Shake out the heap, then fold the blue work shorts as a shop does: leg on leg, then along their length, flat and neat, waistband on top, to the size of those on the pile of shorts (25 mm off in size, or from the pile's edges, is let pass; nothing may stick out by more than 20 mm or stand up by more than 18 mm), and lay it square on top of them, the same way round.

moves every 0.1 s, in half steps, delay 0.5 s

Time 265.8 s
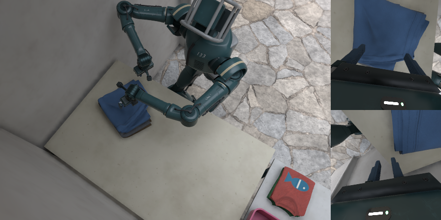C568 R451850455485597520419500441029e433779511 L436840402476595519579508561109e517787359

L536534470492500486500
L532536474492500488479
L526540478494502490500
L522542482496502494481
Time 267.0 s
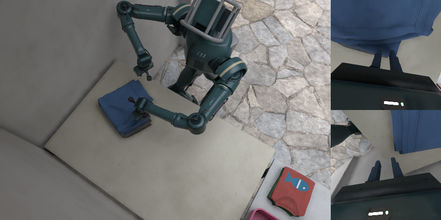C568 R451850455485597520419500441029e433779511 L454861387493599510581500559022e525794351

L500500500
hold
L500502500
L500504500
hold
L500502500
L500502500
L500504500
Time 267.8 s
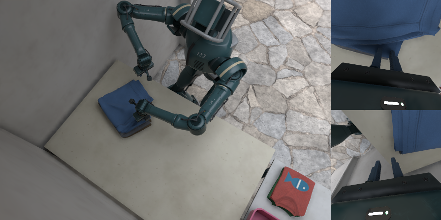C568 R451850455485597520419500441029e433779511 L454863386493599510581500559022e525795351

hold
L500502500
L500502500
L500504500
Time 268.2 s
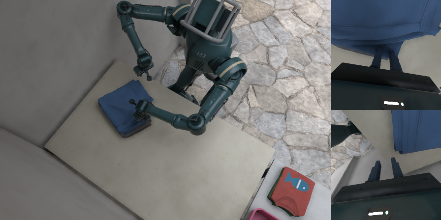C568 R451850455485597520419500441029e433779511 L454864387493599510581500559022e525795351

hold
L502502498
L504502494
L504504492
L504504490
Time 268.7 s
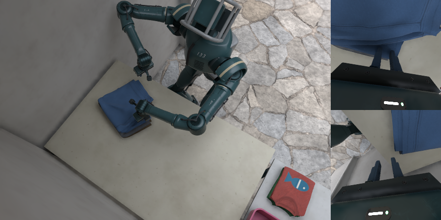C568 R451850455485597520419500441029e433779511 L454865387493599510581500559022e525795351

L504502490
L506502488
L506502490
L504502490
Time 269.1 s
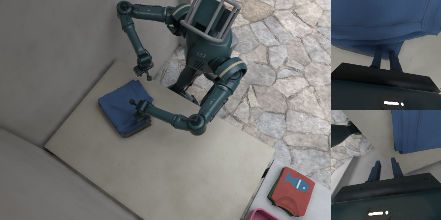C568 R451850455485597520419500441029e433779511 L455865386493599510581500559022e526796351

L504502490
L504502490
L504502494
L502502496
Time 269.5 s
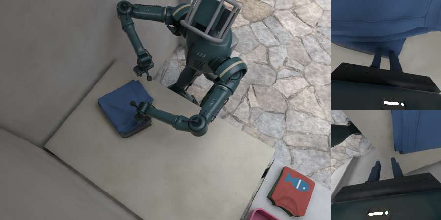C568 R451850455485597520419500441029e433779511 L456866384493599510581500559022e527796349

hold
hold
hold
L500490500500500500503
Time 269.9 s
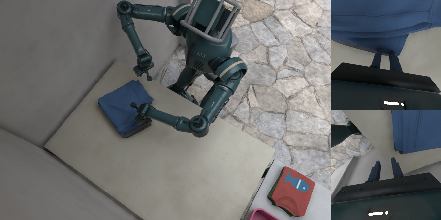C568 R451850455485597520419500441029e433779511 L457866382493599510581500559022e528796349

L500478500500500500513
L500462500502500502500
L498454504504500504518
L496450510508500506500
L492452518512500508523
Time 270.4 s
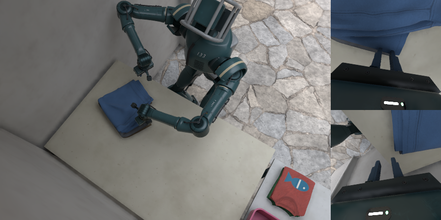C568 R451850455485597520419500441029e433779511 L457866381493599510581499559025e529796349

L488452522516500510500
L486452526516500512523
L486454528514500510500
L484456528512500508526
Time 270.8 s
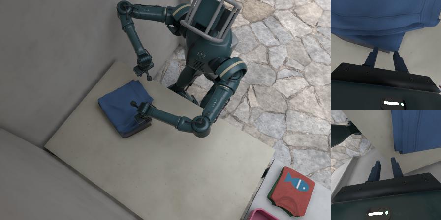C568 R451850455485597520419500441029e433779511 L456856383490599514581500559056e530792347

L482454528508500506500
L484458524504500502518
L488468518
L490476514
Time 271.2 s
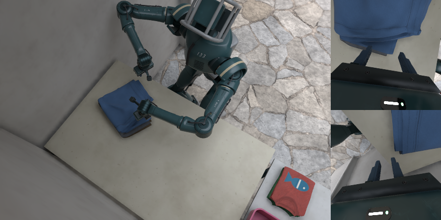C568 R451850455485597520419500441029e433779511 L454847387483596523581500559083e532791346

L494486508
hold
hold
R490494494498500498507 L508496496
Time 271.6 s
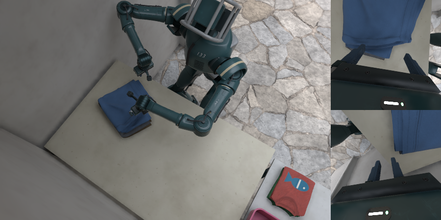C568 R451850455485597520419500441029e433779511 L451838392481595527581500559110e530788348

R478488486496500496521 L516492492
R466480476492500494500 L528484486
R458476467490500494519 L538480482
R450474463490500494500 L544480481500498502500
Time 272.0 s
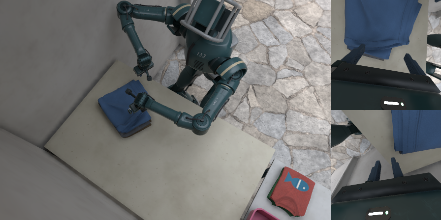C568 R451850455485597520419500441029e433779511 L450837393481595527581500559110e529787349

R450476463490500492518 L546482481
R450480465490498492500 L548484481
R448482463488500492515 L550482481
R450486461486500492500 L550484481e550488483
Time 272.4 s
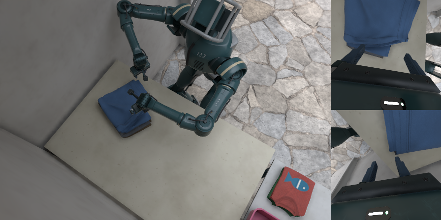C568 R445847450489598516419500441059e433779513 L455834391481594527581500559110e534786346

R450490461484500490511 L552486479
R450492461482500488500 L554488481
R451492459480500488510 L556488481
R451492459480500488500 L558490481
